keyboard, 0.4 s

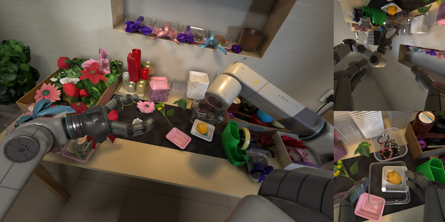R 231 455 454, 17 87 47, 94 0 -33, 78, tips 0 -51 145, 12 42 147, -12 46 147. L -31 321 310, 89 -1 45, -45 0 89, 95, tips 0 57 145, 12 -55 147, -12 -56 147. Camera 582, 10 71 70, 99 -14 0

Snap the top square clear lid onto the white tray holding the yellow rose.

R> d17 f28 w3 e2 x15 L> x1
